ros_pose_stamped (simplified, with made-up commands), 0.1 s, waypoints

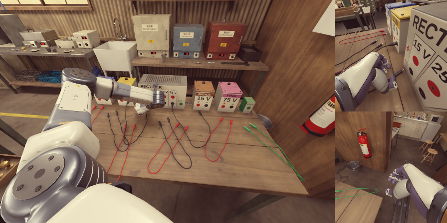R 525 -289 302, 42 28 -86, 55 -84 0, 22, tips 15 29 124, 21 65 126, 4 65 125, -12 66 122, -28 68 109. L 504 557 24, 40 31 -86, 61 -79 0, 11, tips 17 -28 106, 17 -66 108, 6 -43 74, -10 -40 66, -21 -39 60. Base. Head 39 41. Camera 116 53 548, 59 47 -66, 62 -78 0
right_pose: {position: {x: 0.5251, y: -0.2886, z: 0.3024}, orientation: {x: -0.925, y: -0.276, z: -0.251, w: 0.076}}
right_gripper: {position: 0.0216}
right_thumb: {thumb_x: 0.0151, thumb_y: 0.0287, thumb_z: 0.1244}
right_index: {index_x: 0.0210, index_y: 0.0652, index_z: 0.1257}
right_middle: {middle_x: 0.0041, middle_y: 0.0653, middle_z: 0.1250}
right_ring: {ring_x: -0.0124, ring_y: 0.0662, ring_z: 0.1218}
right_little: {little_x: -0.0275, little_y: 0.0678, little_z: 0.1092}
left_pose: {position: {x: 0.5040, y: 0.5567, z: 0.0239}, orientation: {x: -0.914, y: -0.310, z: -0.248, w: 0.083}}
left_gripper: {position: 0.0114}
left_thumb: {thumb_x: 0.0171, thumb_y: -0.0283, thumb_z: 0.1065}
left_index: {index_x: 0.0173, index_y: -0.0659, index_z: 0.1078}
left_middle: {middle_x: 0.0064, middle_y: -0.0435, middle_z: 0.0739}
left_ring: {ring_x: -0.0098, ring_y: -0.0404, ring_z: 0.0659}
left_little: {little_x: -0.0212, little_y: -0.0393, little_z: 0.0596}
base: {forward: 0.0000, left: 0.0000, turn_left: 0.000}
head: {pan: 0.674, tilt: 0.719}

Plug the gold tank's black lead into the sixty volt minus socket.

right_pose: {position: {x: 0.5252, y: -0.2891, z: 0.3026}, orientation: {x: -0.924, y: -0.279, z: -0.250, w: 0.073}}
right_gripper: {position: 0.0214}
right_thumb: {thumb_x: 0.0150, thumb_y: 0.0284, thumb_z: 0.1244}
right_index: {index_x: 0.0210, index_y: 0.0651, index_z: 0.1260}
right_middle: {middle_x: 0.0041, middle_y: 0.0648, middle_z: 0.1255}
right_ring: {ring_x: -0.0125, ring_y: 0.0664, ring_z: 0.1218}
right_little: {little_x: -0.0274, little_y: 0.0677, little_z: 0.1092}
left_pose: {position: {x: 0.5196, y: 0.5692, z: 0.0089}, orientation: {x: -0.914, y: -0.313, z: -0.246, w: 0.078}}
left_gripper: {position: 0.0116}
left_thumb: {thumb_x: 0.0162, thumb_y: -0.0278, thumb_z: 0.1061}
left_index: {index_x: 0.0172, index_y: -0.0663, index_z: 0.1079}
left_middle: {middle_x: 0.0064, middle_y: -0.0435, middle_z: 0.0734}
left_ring: {ring_x: -0.0099, ring_y: -0.0411, ring_z: 0.0646}
left_little: {little_x: -0.0212, little_y: -0.0389, little_z: 0.0600}
base: {forward: -0.0002, left: 0.0005, turn_left: 0.000}
head: {pan: 0.678, tilt: 0.727}
